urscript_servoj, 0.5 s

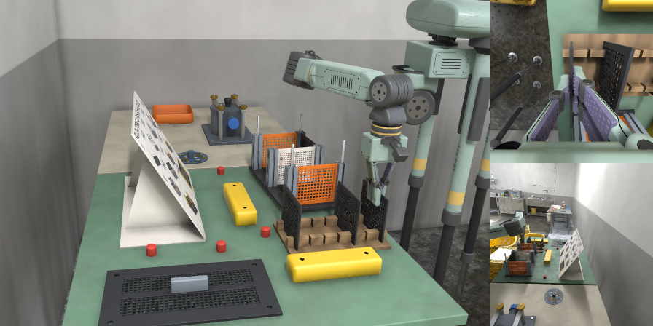R joints -4 106 -82 113 -72 91 18, 427 392 107, 0 0 -100, 98 18 0, 3. Torso joints 596. Base. Camera 773 1360 549, -4 -93 -35, -100 3 2
servoj([-0.0678, 1.8443, -1.4330, 1.9714, -1.2632, 1.5825, 0.3140])
rq_move(248)
set_torso([0.596])
set_base([0.000, 0.000, 0.0000])

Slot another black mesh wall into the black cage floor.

servoj([-0.0655, 1.8671, -1.4012, 1.9545, -1.2305, 1.6067, 0.3055])
rq_move(255)
